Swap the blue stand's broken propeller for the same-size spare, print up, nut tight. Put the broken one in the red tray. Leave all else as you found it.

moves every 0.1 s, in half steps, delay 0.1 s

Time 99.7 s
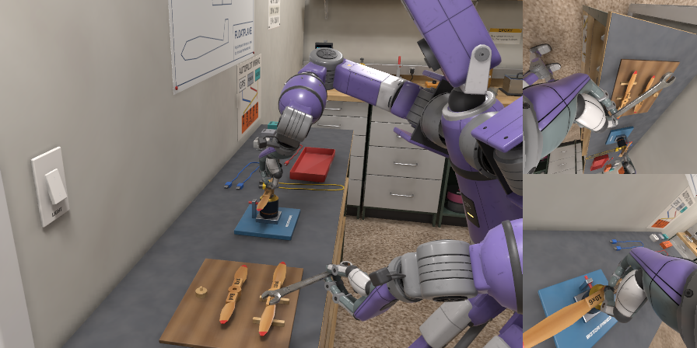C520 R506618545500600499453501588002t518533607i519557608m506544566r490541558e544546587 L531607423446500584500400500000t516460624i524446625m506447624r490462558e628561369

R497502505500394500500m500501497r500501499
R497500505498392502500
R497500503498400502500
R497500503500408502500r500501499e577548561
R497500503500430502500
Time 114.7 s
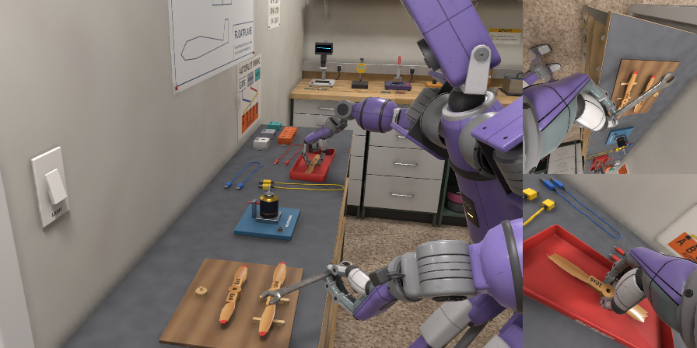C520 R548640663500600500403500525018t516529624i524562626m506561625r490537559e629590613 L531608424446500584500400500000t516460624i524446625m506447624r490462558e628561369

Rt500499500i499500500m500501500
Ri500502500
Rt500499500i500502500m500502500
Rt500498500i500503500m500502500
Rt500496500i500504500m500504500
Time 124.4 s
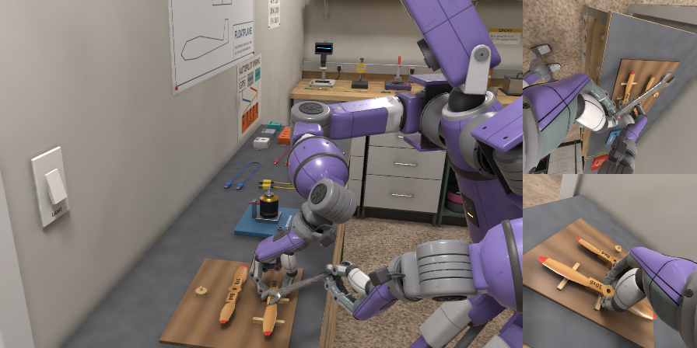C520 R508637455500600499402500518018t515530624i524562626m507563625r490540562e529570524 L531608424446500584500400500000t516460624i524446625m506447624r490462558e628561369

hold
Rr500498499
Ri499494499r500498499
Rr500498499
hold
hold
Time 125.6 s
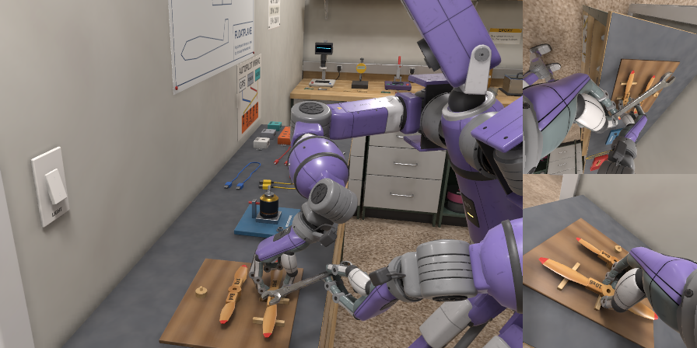C520 R508637454500600499402500518018t515530624i524563626m507564625r490538559e529570524 L531608424446500584500400500000t516460624i524446625m506447624r490462558e628561369

R498478500
R500460500
R500444500
R500420500
R499400504i499494498e500442508
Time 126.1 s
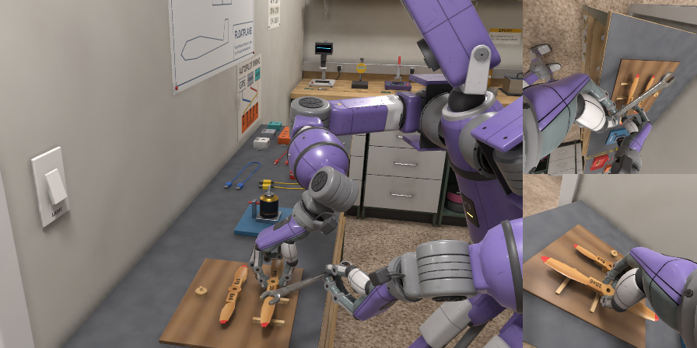C520 R508629455500600499402501518018t515531624i525564627m507564625r490538559e529567525 L531608424446500584500400500000t516460624i524446625m506447624r490462558e628561369

R499394525502506500500e499436525
R498404549502512500500i499495499e498444539
R497432582500520500500e496458564
R497466607500528502500e497456582
R496490622502532502500e507448589
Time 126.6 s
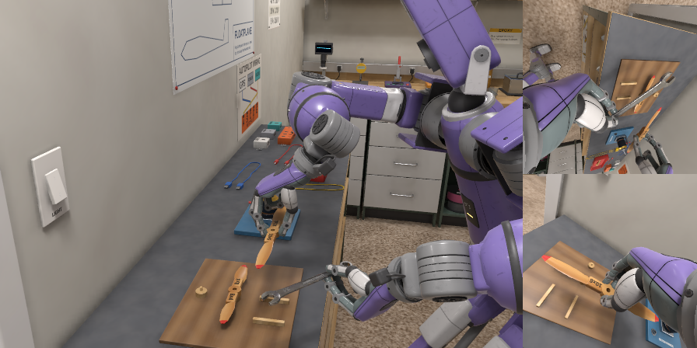C520 R507605464500600499403500525018t516531624i525565627m507564625r490538559e528553534 L531608424446500584500400500000t516460624i524446625m506447624r490462558e628561369

R496500624502532500500e513450587
R497504626502532500500e519454588
R496504624502532502500e521470586
R497506626502532502500e520496592
R496504624502530502500e528490592
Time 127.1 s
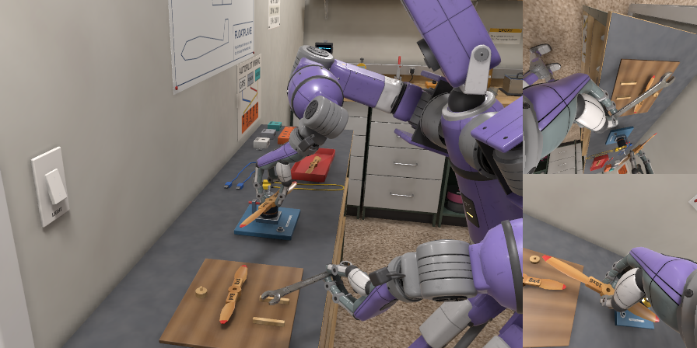C520 R507604497498600500415498552018t516532624i525565627m507564625r490538559e532541558 L531608424446500584500400500000t516460624i524446625m506447624r490462558e628561369

R496504624502530502500e537482586
R498504621500532502500e541490585
R497504617500532502500
R496504611500528502500
R497510591502522500500
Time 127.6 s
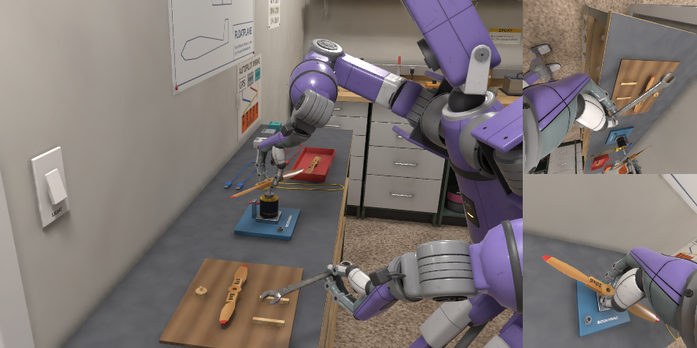C520 R506605529496600500433497574018t516532624i525565627m507564625r490538559e542540582 L531607424446500584500400500000t516460624i524446625m506447624r490462558e628561369

R498518564502516500500
R499526533502510502500
R500528510
R500518502500500500500e497504497
R500506500e499498496
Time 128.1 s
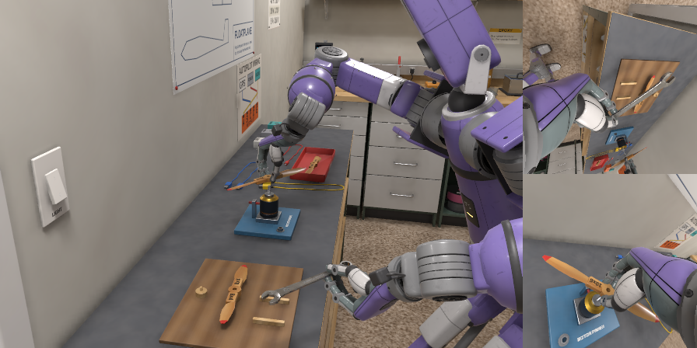C520 R506610544495600502443496582018t516532624i525565627m507564625r490538559e548545591 L531608424446500584500400500000t516460624i524446625m506447624r490462558e628561369

Re500498498
hold
hold
hold
R500502500
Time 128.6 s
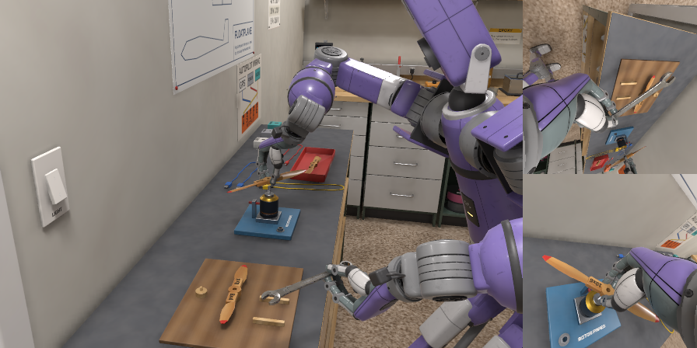C520 R506611544495600501442496582018t516532624i525565627m507564625r490538559e547545591 L531608424446500584500400500000t516460624i524446625m506447624r490462558e628561369

R500502500500498500500
R502502500498496500500
R502502500498496502500
R502504502
R500504502500498500500
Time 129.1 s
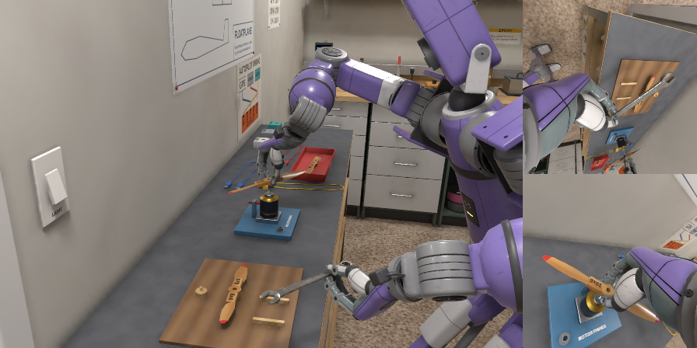C520 R506611544494600501441496580018t516532624i525565627m507564625r490538559e548546592 L531608424446500584500400500000t516460624i524446625m506447624r490462558e628561369

R500504500498496500500
R502502500
R502504502498496502500
R502504502
R500506500
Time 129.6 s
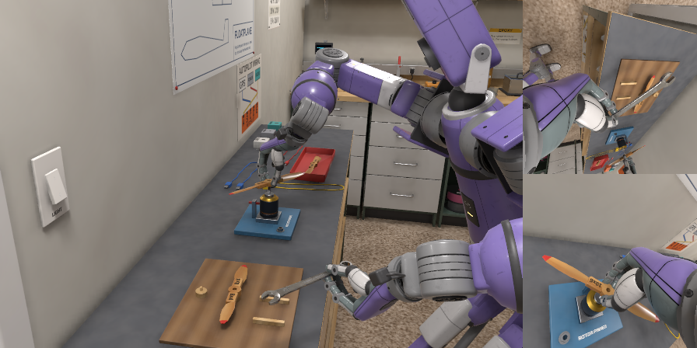C520 R507612544493600499438496579018t516532624i525565627m507564625r490538559e549546593 L531608424446500584500400500000t516460624i524446625m506447624r490462558e628561369

R500508500
R500510500
R500512500
R500510500
R500508500
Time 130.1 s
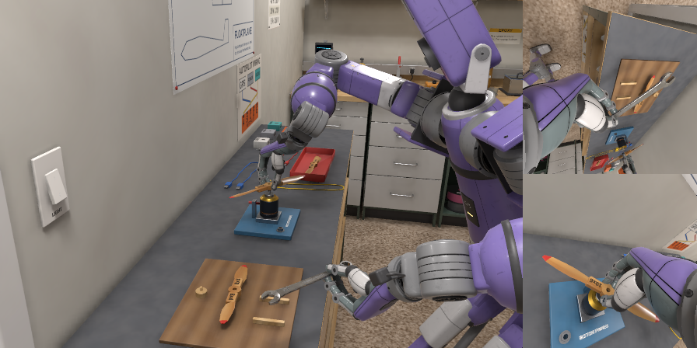C520 R507615544493600499438496578018t516532624i525565627m507564625r490538559e549548593 L531608424446500584500400500000t516460624i524446625m506447624r490462558e628561369

R500510500
R500510500
R500510500
R500510500
R500510500
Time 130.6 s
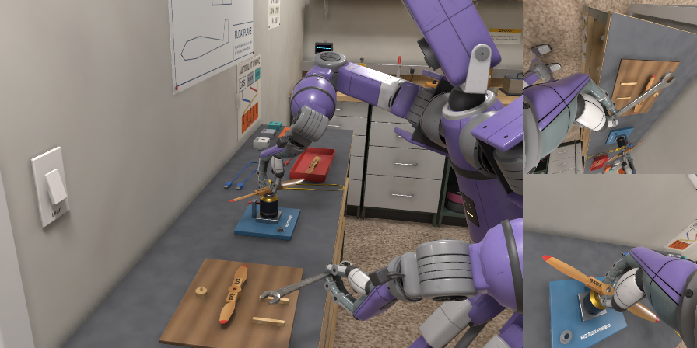C520 R507617544493600499438496578018t516532624i525565627m507564625r490538559e548549593 L531608424446500584500400500000t516460624i524446625m506447624r490462558e628561369

R500508500
R500506500
R500500500
hold
R500500500
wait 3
Rt501510497i499496499m500495498
Rt500502500i500499500m500499500
Rt500499500i500501500m500501500
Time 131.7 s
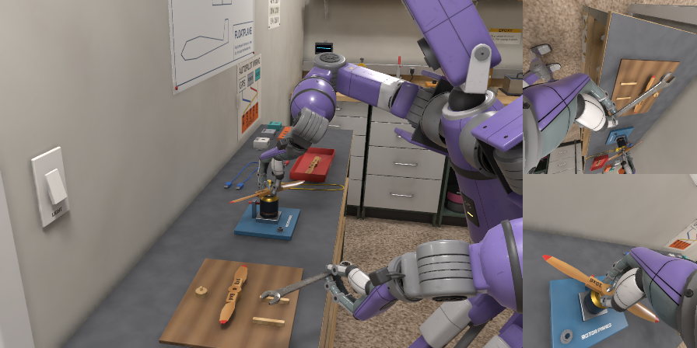C520 R507618544493600499438496578018t516532624i525565627m507565625r490538559e548550593 L531608424446500584500400500000t516460624i524446625m506447624r490462558e628561369

Rt500499500i500501500m500501500
Rt500498500i500502500m500502500
Rt500498500i500503500m500502500
Rt500493500i499508499m500506500r500500502
Rt500492500i499508499m500507500r500501504
Ri499504499m500504500r500501504
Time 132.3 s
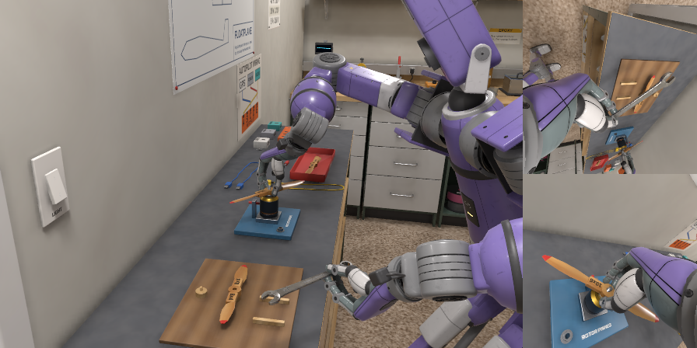C520 R507618544493600499438496578028t516527625i524570627m507569625r490538559e548550593 L531608424446500584500400500000t516460624i524446625m506447624r490462558e628561369

Rr500502504
Rr500501503
Ri500499500r500501502
hold
hold
R500496500
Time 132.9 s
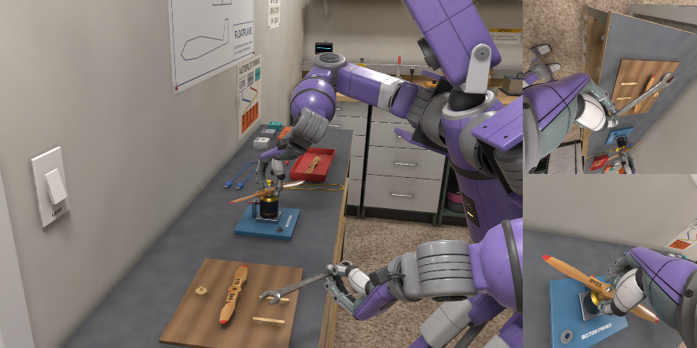C520 R507618544493600499438496578037t515521625i523573626m507573625r490540566e548550593 L531608424446500584500400500000t516460624i524446625m506447624r490462558e628561369

R500488500
R500476500
R500462500
R500456500
R500460500
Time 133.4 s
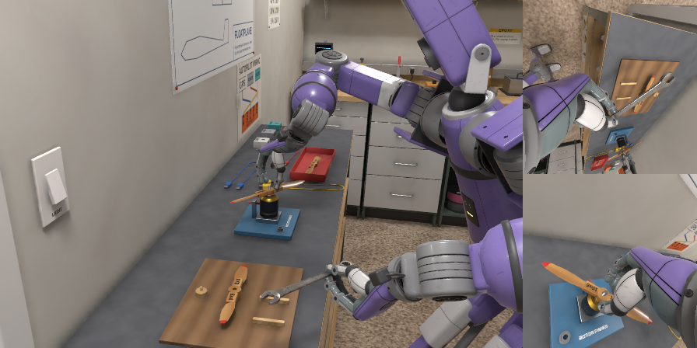C520 R507612544493600499438496578037t515521625i523573626m507573625r490540566e549548594 L531608424446500584500400500000t516460624i524446625m506447624r490462558e628561369

R500470500
R500484500
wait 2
Ri500501500m499500500
Rt499495501i499507501m499494497
Rt499484501i497518501m498479483
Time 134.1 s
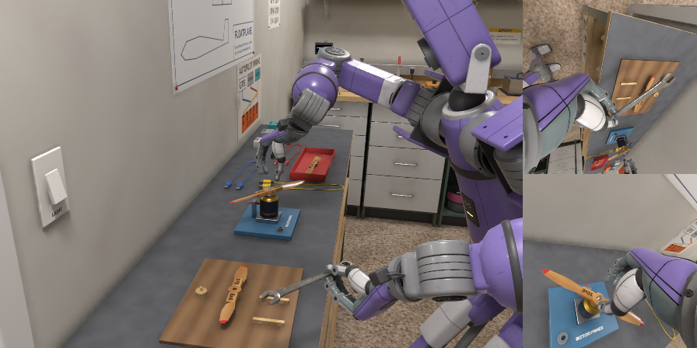C520 R507607544493600499438496578038t515521625i523574626m506573625r490540566e550546594 L531608424446500584500400500000t516460624i524446625m506447624r490462558e628561369

Rt500474500i495523500m499474467
Rt501475498i495521498m501481460
Rt501483497i495515497m501492469
Rt500492498m501498487
Ri498503499m500499494
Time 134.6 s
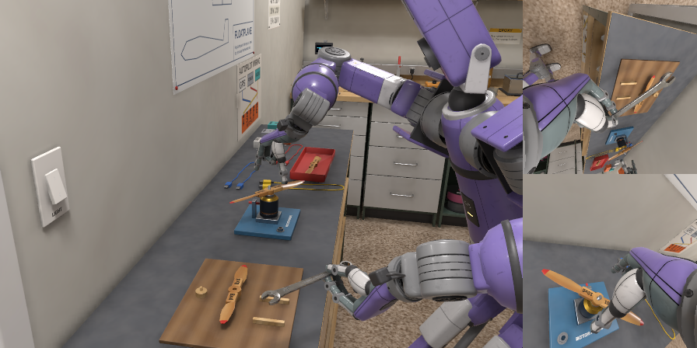C520 R507607544493600499438496578069t516490624i517604625m506544578r490540566e550546594 L531608424446500584500400500000t516460624i524446625m506447624r490462558e628561369

Rm500500497
hold
R500500500500494500500t500503501i500496501
R502500498502478500500t500509501i500490501
R503500493504460499500t500511501i500487501e521498522
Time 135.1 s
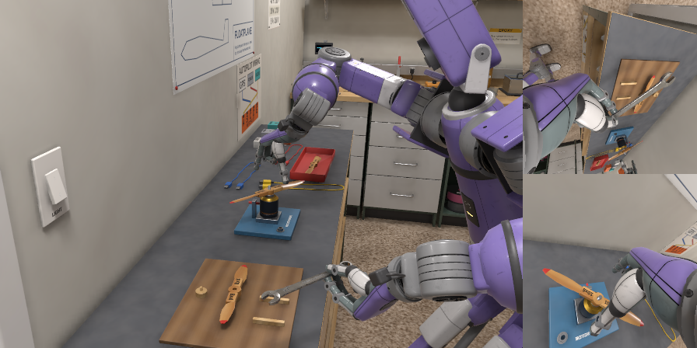C520 R507607544493600499435496576068t515490624i515602625m506544574r490540566e550546595 L531608424446500584500400500000t516460624i524446625m506447624r490462558e628561369

R504500491504440499500t500511500i500487494
R506500490504426499500t500509496i500487487
R506500490504418499500t500511490i501487484
R506500489504412499500t501512483i501489489e564528552
R505500487504408499500t501510486i501490495e565526547
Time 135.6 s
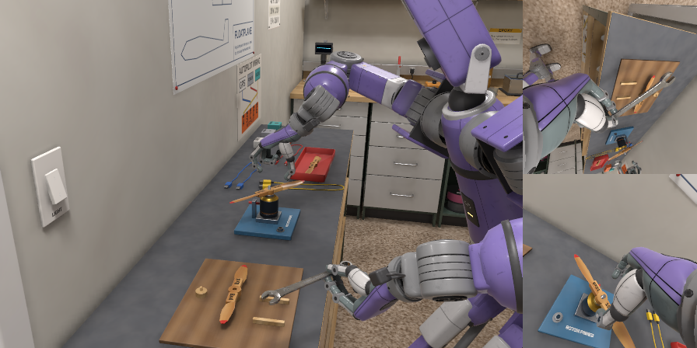C520 R508607542495600500403495524037t516509618i516578610m506544574r490540566e560549605 L531608424446500584500400500000t516460624i524446625m506447624r490462558e628561369

R505498487504410499500t501511492i501491499
R506498489502410500500t501511498i501495500
R504500489502412500500t500509499i500498500
R504500489502410500500t499500499i500498499m500500499
R503500487502410498500i500497500m500499500
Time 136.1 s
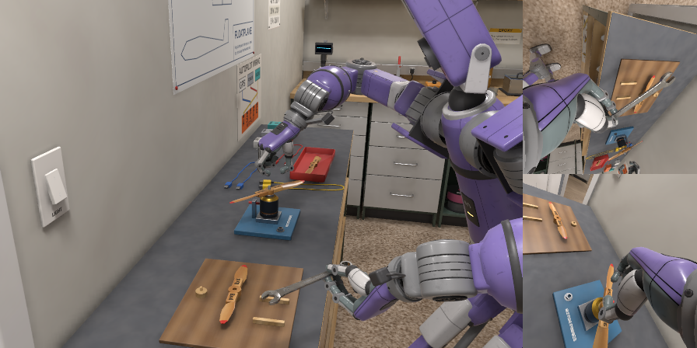C520 R509607538496600501417497444016t517525606i517569608m506544574r490540566e574556613 L531608424446500584500400500000t516460624i524446625m506447624r490462558e628561369

R503500487502410498500t500501500m500499500
R503498487502410498500m500500501
R505500487502410498500t501504500m500501500
R505500487502412500500t500501499i500498499
R505500487502410500500t500499500i500500499
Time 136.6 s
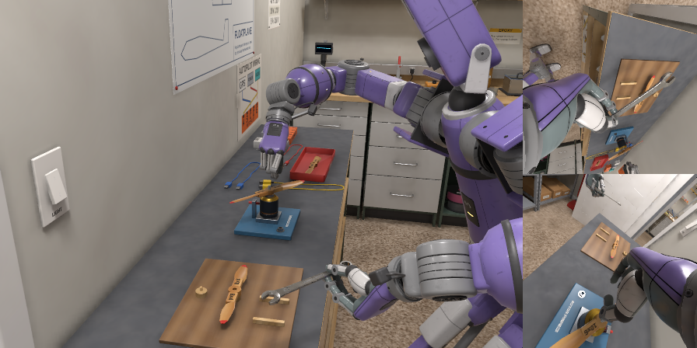C520 R511607535497600500484500401014t517526606i517566608m506543574r490540566e568555610 L531608424446500584500400500000t516460624i524446625m506447624r490462558e628561369

R505500487502408498500t501500500i500499500e434490449
R505500487502410498500t501503499i501497499m500500499r500500499e430490442
R503500487502410500500t501506498i501494498m500500497r500500497e435490438
R505502487504410499500t500501501i500501501m500500501r500500501
R505502487504410499500
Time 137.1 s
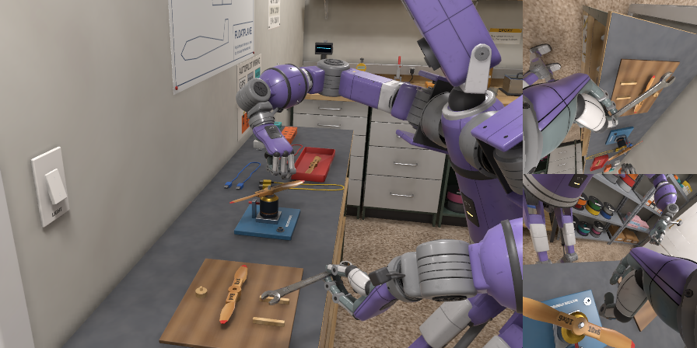C520 R512607531498600499562500422008t518530605i518562606m506544572r490540564e551554598 L531608424446500584500400500000t516460624i524446625m506447624r490462558e628561369

R505500487502410500500i499504501m500500502e445494428
R504500489502410500500e457482432
R504500489502414500500e464484436
R504506489502420500500
R504528491502438500500
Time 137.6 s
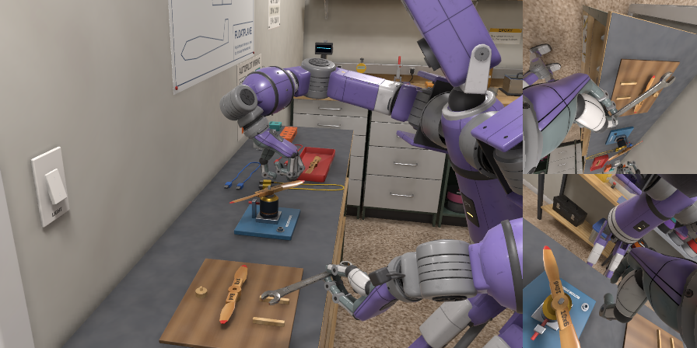C520 R513607528500600499600500492012t517528607i517566608m506544574r490540566e538552580 L531608424446500584500400500000t516460624i524446625m506447624r490462558e628561369

R503546495502462500500
R502554498502482500500
R500556500e494522493
R500556500e497518497
R500556500
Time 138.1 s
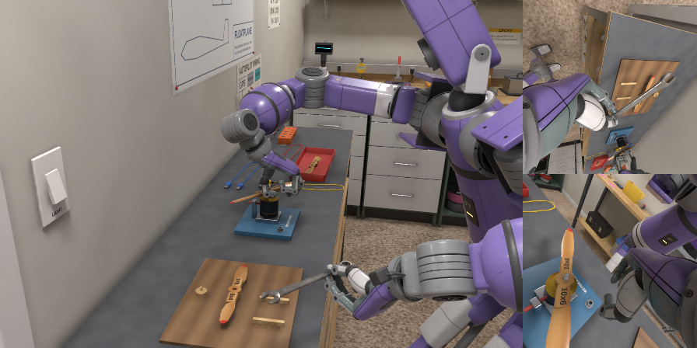C520 R514620527501600500599499517012t517528607i517566608m506544574r490540566e534557574 L531607424446500584500400500000t516460624i524446625m506447624r490462558e628561369

R500550500
R500542502
R500522500
hold
R500500500
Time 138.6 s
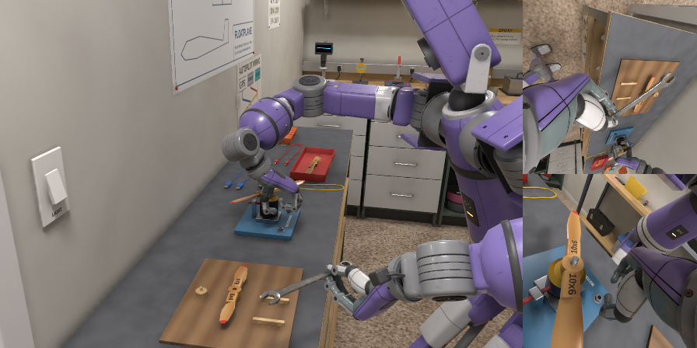C520 R514630527500600500599500516012t517528607i517566608m506544574r490540566e533562573 L531608424446500584500400500000t516460624i524446625m506447624r490462558e628561369

hold
R500504500
R500516500
R500528500
R500532500
R500532500498502500500
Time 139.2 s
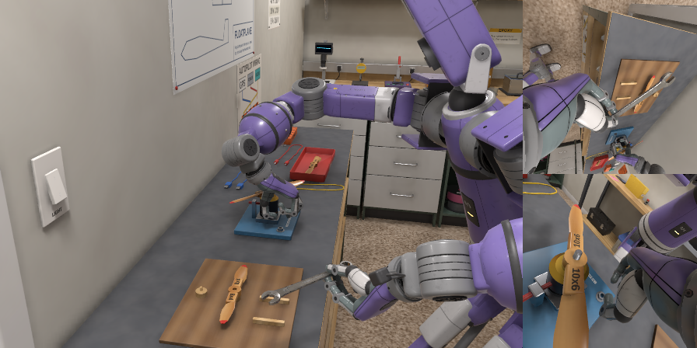C520 R514634527500600500599500516012t517528607i517566608m506544574r490540566e533564572 L531608424446500584500400500000t516460624i524446625m506447624r490462558e628561369

R500528500e500508498
R500522500
R500518500
R500516500
hold
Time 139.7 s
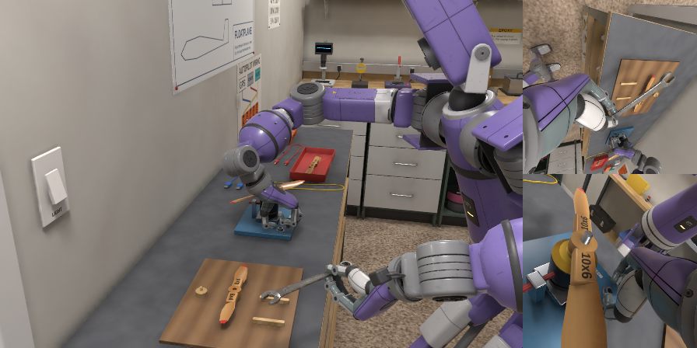C520 R514640527500600500599500515012t517528607i517566608m506544574r490540566e533567571 L531608424446500584500400500000t516460624i524446625m506447624r490462558e628561369

R500502500
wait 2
Rt500504500i500496500
Rt500505499i501495500
Rt500504500i501495500
Rt500502500i501495500
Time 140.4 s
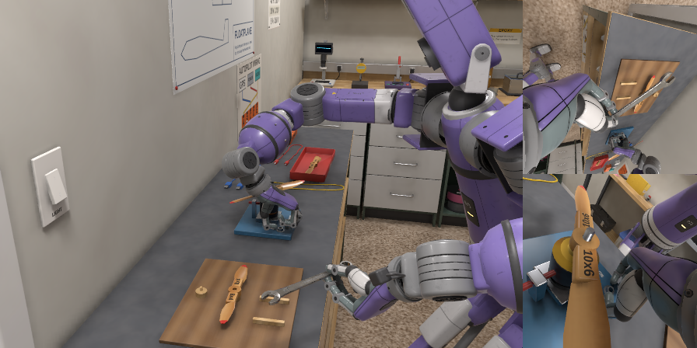C520 R514641527500600500599500515007t518531607i518563608m506543574r490540566e533568571 L531608424446500584500400500000t516460624i524446625m506447624r490462558e628561369

Rt500501500i500495500
Rt500502500i500495500
Rt500503500i500495500
Rt500500499i500499499
Rt501502498i501497497m500500498r500500498
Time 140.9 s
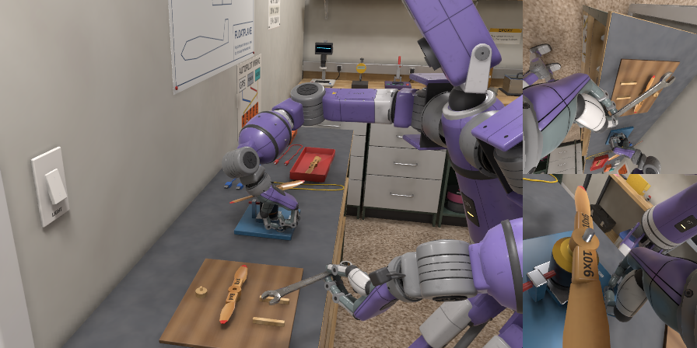C520 R514641527500600500599500515002t517534607i518557609m506543574r490540566e533567571 L531608424446500584500400500000t516460624i524446625m506447624r490462558e628561369

Rm500500497r500500497
Rt501504498i501496498m500500497r500500497
Rt500504498i501495498m500500497r500500497
Rm500500497r500500497
Rm500500497r500500497
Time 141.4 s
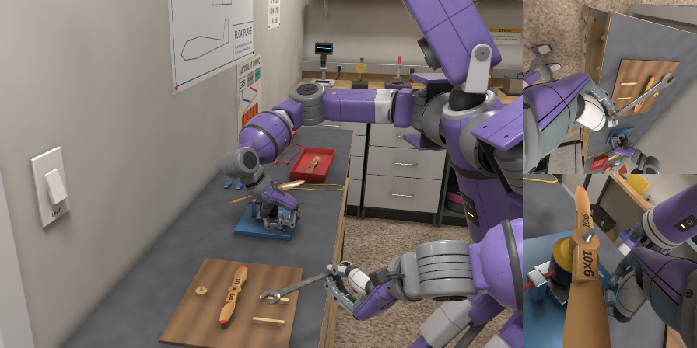C520 R514641527500600500599500515002t518534606i519557608m506544570r490540562e533567571 L531608424446500584500400500000t516460624i524446625m506447624r490462558e628561369

hold
R500498500m500500497r500501497
R500492500
R500482500m500500497r500501498
R500472500
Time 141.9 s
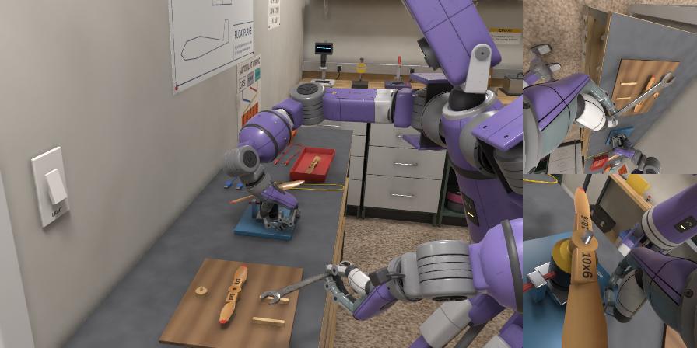C520 R514639527500600500599500515002t518534606i519557608m506544566r490541558e533567572 L531608424446500584500400500000t516460624i524446625m506447624r490462558e628561369

R500460500m500501498r500501498
R500442500e504470509
R500426500e503456505
R500414500
R499412504
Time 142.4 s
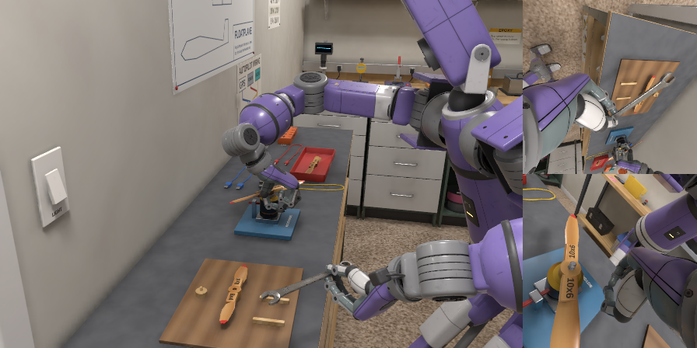C520 R514624527500600500599500515002t518534606i519557608m506545563r490542556e534560573 L531608424446500584500400500000t516460624i524446625m506447624r490462558e628561369

R492418518
R484432538
R476466558e513480522
R470492570e513478522
R473508563e510490516
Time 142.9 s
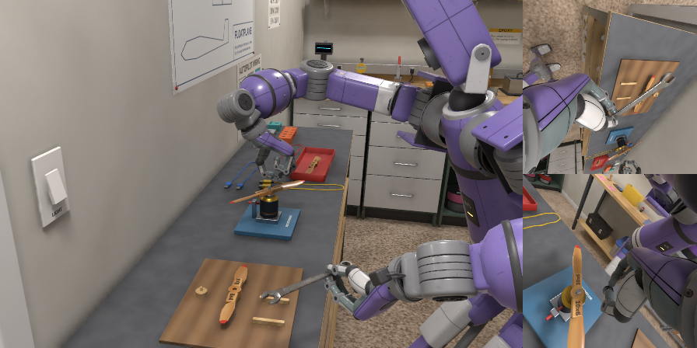C520 R510608536500600499599500515002t518534606i519557608m506545563r490542556e537552578 L531607424446500584500400500000t516460624i524446625m506447624r490462558e628561369

R481516543e504500511
R490524521
R497524507
hold
R500504500
